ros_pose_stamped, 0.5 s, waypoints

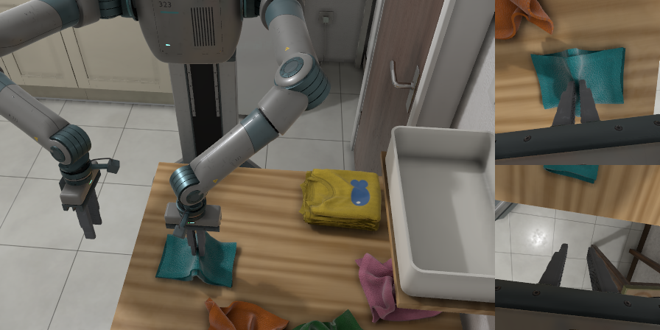R 654 -212 152, 14 0 -99, 99 -7 14, 38. L 663 45 69, 0 0 -100, -7 -100 0, 9. Base. Camera 1388 198 1184, -68 -2 -74, -2 100 -1
right_pose: {position: {x: 0.6543, y: -0.2121, z: 0.1519}, orientation: {x: 0.729, y: 0.681, z: 0.048, w: 0.048}}
right_gripper: {position: 0.0375}
left_pose: {position: {x: 0.6632, y: 0.0452, z: 0.0687}, orientation: {x: -0.999, y: 0.033, z: 0.000, w: 0.000}}
left_gripper: {position: 0.0087}
base: {forward: 0.0000, left: 0.0000, turn_left: 0.000}

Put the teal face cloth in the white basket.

right_pose: {position: {x: 0.6543, y: -0.2121, z: 0.1515}, orientation: {x: 0.729, y: 0.681, z: 0.048, w: 0.048}}
left_pose: {position: {x: 0.6531, y: 0.0580, z: 0.1703}, orientation: {x: -0.999, y: 0.035, z: 0.001, w: 0.001}}
left_gripper: {position: 0.0051}
